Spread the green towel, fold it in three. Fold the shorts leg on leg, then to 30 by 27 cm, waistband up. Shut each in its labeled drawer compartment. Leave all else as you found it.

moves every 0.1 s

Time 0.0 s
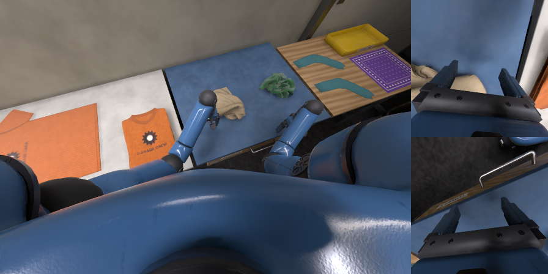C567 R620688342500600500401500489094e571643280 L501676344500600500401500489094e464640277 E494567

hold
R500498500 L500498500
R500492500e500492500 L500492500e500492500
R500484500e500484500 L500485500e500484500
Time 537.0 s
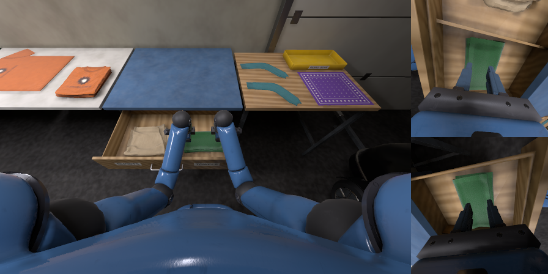C557 R517666358500597524501524403034e542646277 L473666357500597525496475597034e454647274 E500557

R505491501504502500500 L490492484507500500500
R506488501505502501500 L487491479510500500500
R507487502505502501500 L486491477511500500500
R507487502505502501500 L486492476510500500500
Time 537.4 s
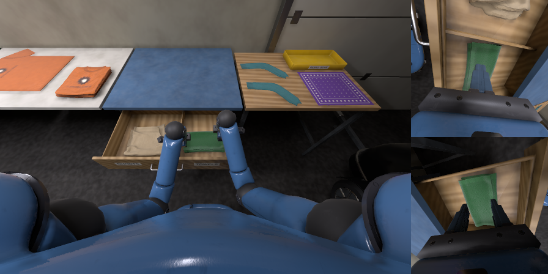C557 R520662359499595531498531405050e543646276 L468663348500592538496462592000e450651261 E500557

R507487502505502501500 L486495476510500500500
R508487503505502501500 L486496477511500500500
R508487503505502501500 L485497476510500500500
R507487502505502501500 L485498476510500500500
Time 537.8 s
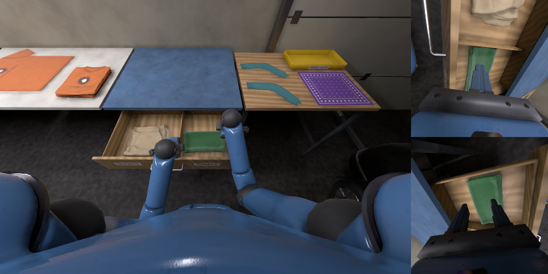C557 R523656360499593538495538408050e544647275 L462661337500585552496448585000e444652241 E500557

R507486502505503501500 L486501475509500500500
R508486502505503501500 L486503473507500501500
R508486502505502501500 L485505473506501501500
R508486503505502501500 L486507475507501500500
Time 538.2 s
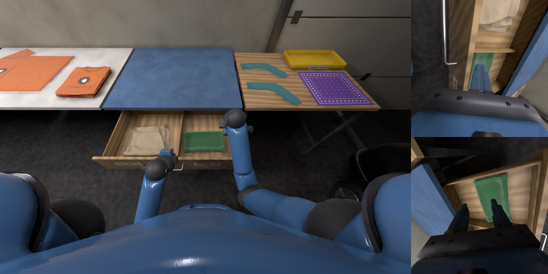C557 R526650361499590544491544411050e545647275 L456661327499579561497439579000e439648218 E500557

R507487503505502501500 L486510479508501500500
R507487502505502501500 L486513484509501501500
R507488502505502500500 L487519489510500501500
R507488502505502500500 L488524492511500501500
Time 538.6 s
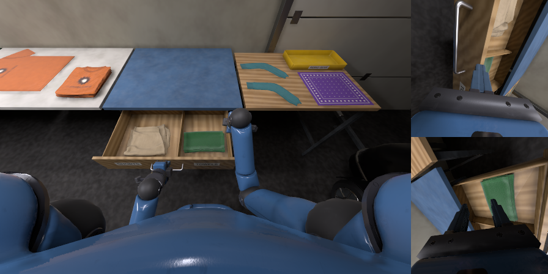C557 R530644362499585552487551415050e545647275 L449668318500569572498428569000e439638197 E500557

R506490502504502501500 L489525497512501501500
R505491502504502501500 L490524503512501500500
R504493501 L492520507510500500500
R503495501502501500500 L494514509508499501500
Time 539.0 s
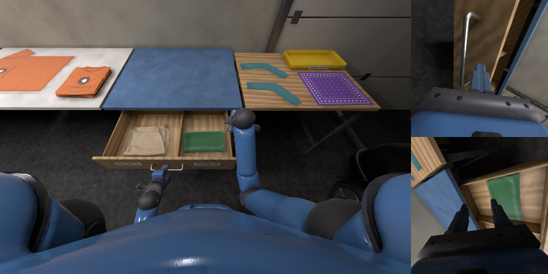C557 R532640363500583556484556418050e546647274 L445678318500558582499418558000e446634191 E500557

R502497501 L496507506
L498502502501500500500
hold
hold
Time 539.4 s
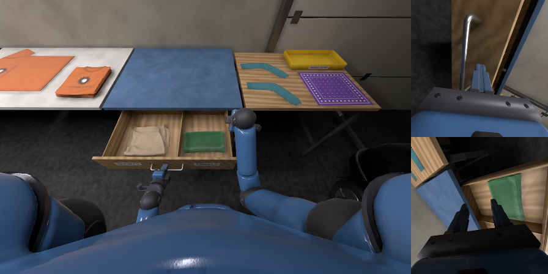C557 R532639363500582558484557419050e546647274 L444681320499553585500415553000e447635192 E500557

hold
L500500501
L501500503
L501500504
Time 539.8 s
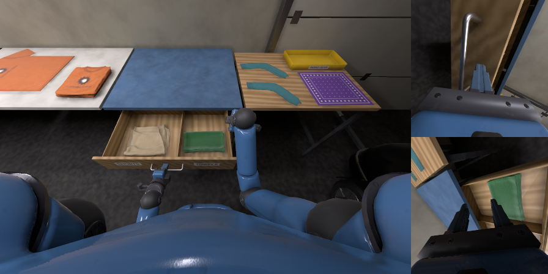C557 R532639363500582558484557419050e546647274 L444681321499553585500415553000e447635192 E500557

L500500505
L500500505
L501500505
L501500505
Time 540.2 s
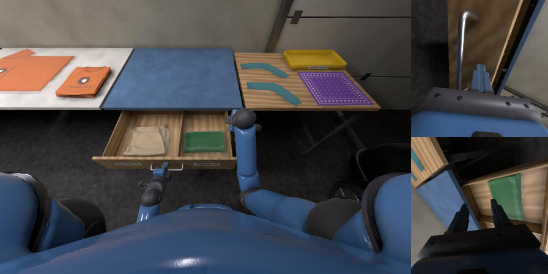C557 R532639363500582558484557419050e546647274 L444681323499553585500415553000e446636194 E500557

L500500506
L500500506
L500500500
hold
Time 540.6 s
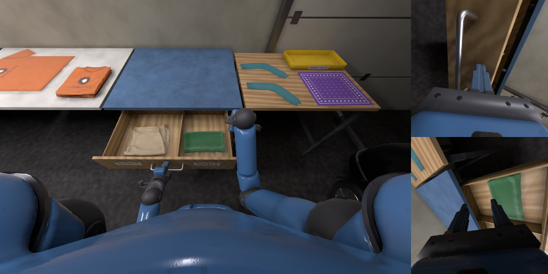C557 R532639363500582558484557419050e546647274 L444681324499553585500415553000e446637196 E500557

hold
hold
hold
hold
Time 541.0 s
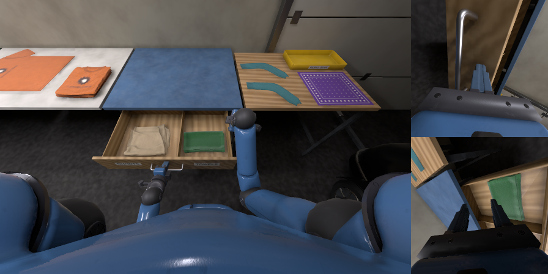C557 R532639363500582558484557419050e546647274 L444681324499553585500415553000e446637196 E500557

L500499505
L500499511
L500499520501500500500
L499499528
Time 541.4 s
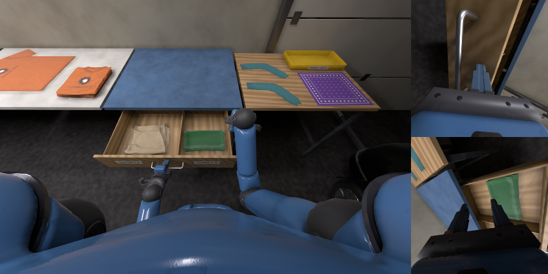C557 R532639364500582558484557419050e546647275 L444681329500553585500415553000e446639199 E500557

L499499532
L500499532
L500499530
L500499529
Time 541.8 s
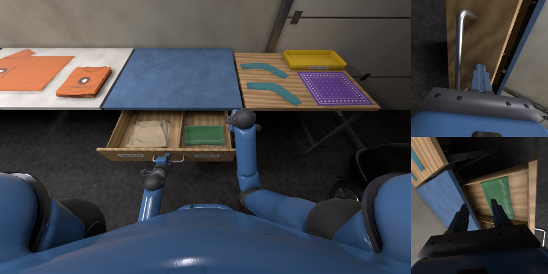C557 R532639363500582558484557419050e546647275 L444681339499553584500416553000e446644209 E500557

L500499529
L500499530
L500499531
L500499531
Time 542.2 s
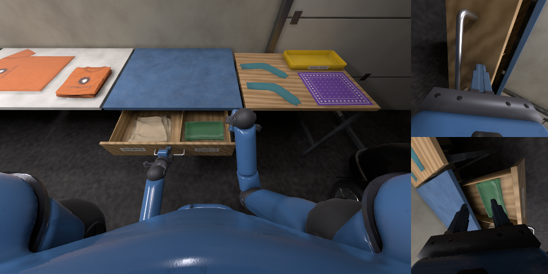C557 R532639363500582558484557419050e546647275 L444681350499553584500416553000e446648219 E500557

L500499530
L500499529
L500499530
L500499530
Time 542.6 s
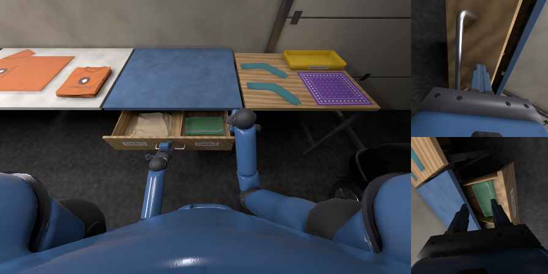C557 R532639363500582558484557419050e546647275 L444681360500553584500416553000e445651230 E500557

L500499530
L500499530
L500499530
L500499530
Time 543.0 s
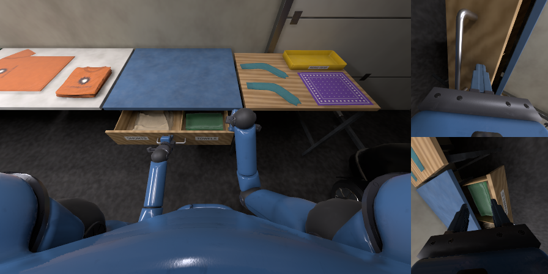C557 R532639363500582558484557419050e546647275 L444681369500553585500415553000e445652240 E500557

L500499530
L500499529
L500499529
L500499530
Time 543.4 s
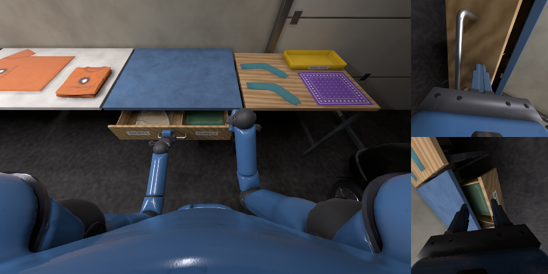C557 R532639363500582558484557419050e546647275 L444681381500553585500415553000e445652250 E500557

L500499530
L500499530
L501499530
L501499529
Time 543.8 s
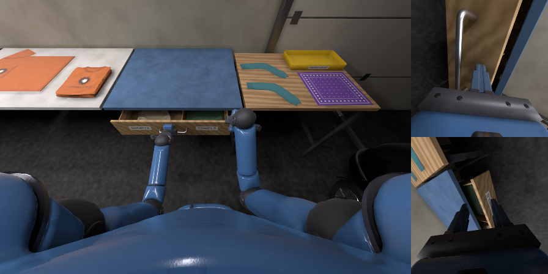C557 R532639363500582558484557419050e546647275 L444681391499553585500415553000e445651261 E500557

L500499529
L500499530
L500499530
L501499528
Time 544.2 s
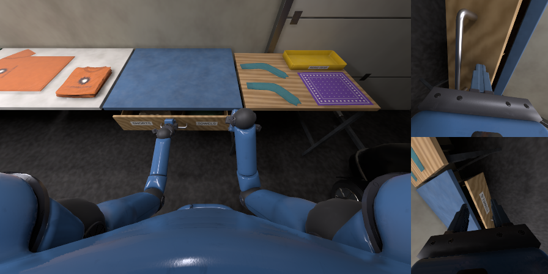C557 R532639363500582558484557419050e546647275 L444681402499553585500415553000e445649271 E500557

L501499524
L501499519
L500499513
hold
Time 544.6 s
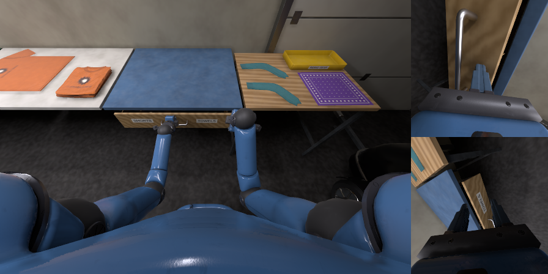C557 R532639363500582558484557419050e546647275 L444681406499553585500415553000e445647277 E500557

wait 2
L501499507
L501499509
L501499511
L500499512
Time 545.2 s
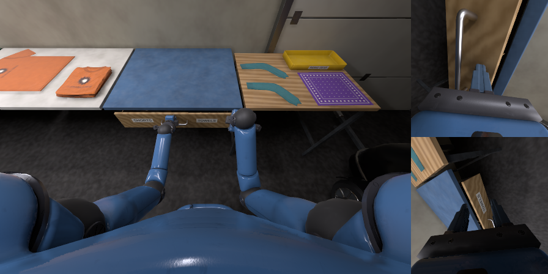C557 R532639363500582558484557419050e546647275 L444681407499553585500415553000e445646278 E500557

L500499511
L500499511
L501499512
L501499513
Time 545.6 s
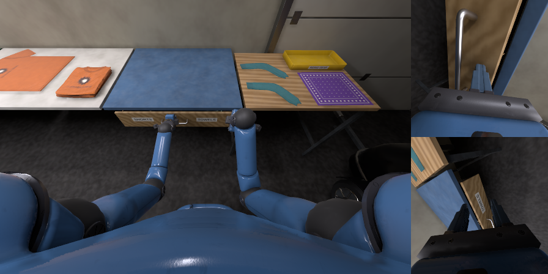C557 R532639363500582558484557419050e546647275 L444681410499553585500415553000e445645280 E500557

L501499512
L500499512501500499500
L500499512
L500499512
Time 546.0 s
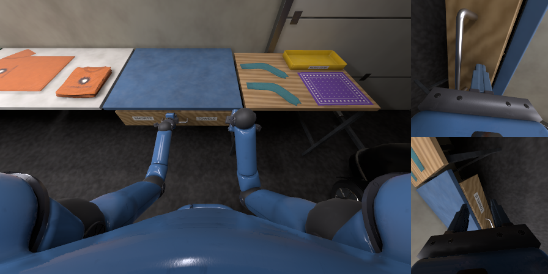C557 R532639363500582558484557419050e546647275 L444681412500553585500415553000e445644283 E500557

L501499512
L501499512
L501499512
L500499511
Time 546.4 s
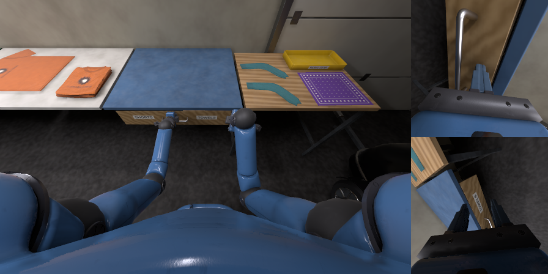C557 R532639363500582558484557419050e546647275 L444681415500553585500415553000e445643286 E500557

L500499511
L500499512
L500499512
L500502501500500500510
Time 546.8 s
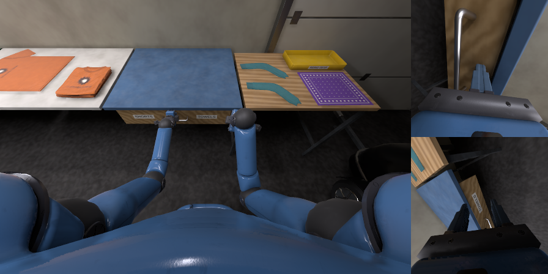C557 R532639363500582558484557419050e546647275 L444680416500553585500415553000e445642287 E500557

L500504501499500500505
hold
hold
hold
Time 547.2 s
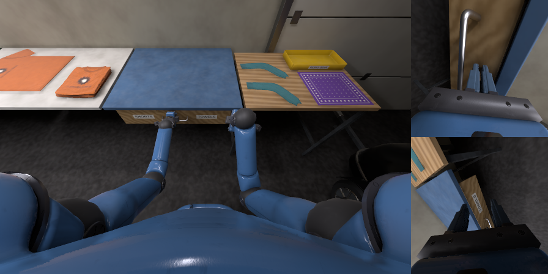C557 R532639363500582558484557419050e546647274 L444681415500554584500416554005e445643286 E500557

hold
L500498495
L500496486
L500494476499500500500
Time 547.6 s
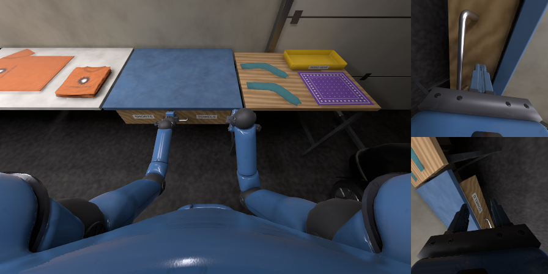C557 R532639363500582557484557419050e546647274 L444680412500554584500416554000e445644283 E500557

L500490471
L500489469
L500488470499500500500
L499487473498499500500
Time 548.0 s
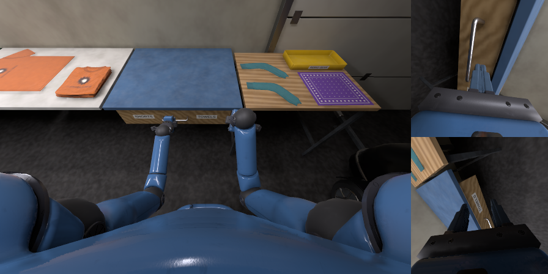C557 R532639363500582558484557419050e546647274 L444675399500555584500416555000e445649270 E500557

L499486475497499499540
L499486474495499499540
L498484474494499499540
L497482476494499498540
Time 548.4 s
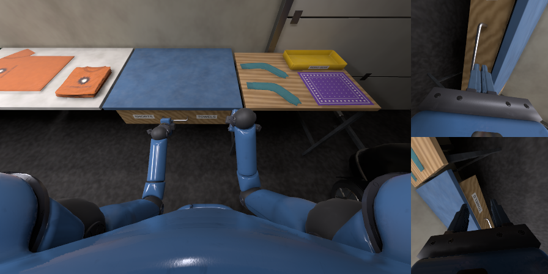C557 R532639363500582558484557419050e546647274 L443670389499559580498420559005e445650262 E500557

L496481477494498498538
L496479477494498498500
L495479477494499498500
L493477478494499498500
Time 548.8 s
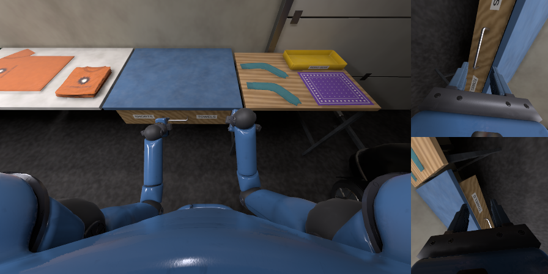C557 R532639363500582558484557419050e546647274 L442660377499567574494426567050e445651260 E500557

L492475480494498499500
L493474481493498499500
L493474482493499498500
L493477486495499498500
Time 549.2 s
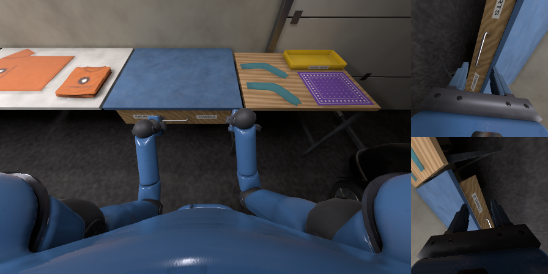C557 R532639363500582558484557419050e546647274 L438648368500574567490433574050e444650263 E500557

L495483491497499499500
L497491496
L499497499499500500500
hold
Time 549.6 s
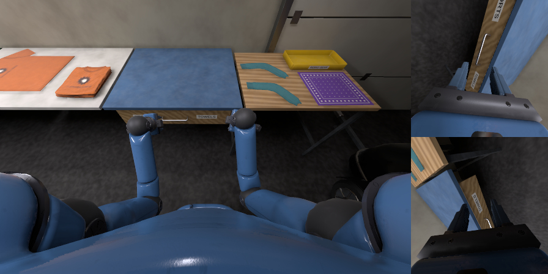C557 R532639363500582558484557419050e546647274 L437644365500576565489435576050e443650266 E500557

hold
hold
hold
hold
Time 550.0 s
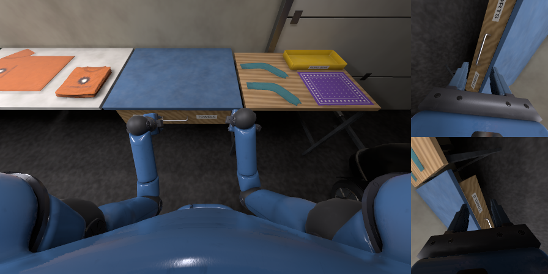C557 R532639363500582558484557419050e546647274 L437644365500576565489436576050e443650266 E500557

hold
hold
hold
hold
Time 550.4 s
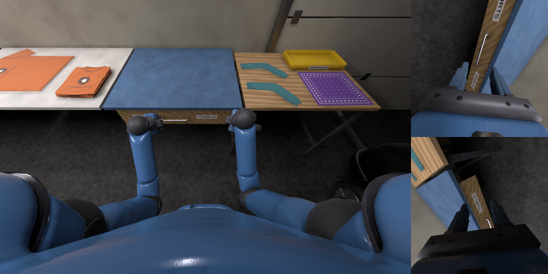C557 R532639363500582558484557419050e546647274 L437644365500576565489436576050e443650266 E500557

done
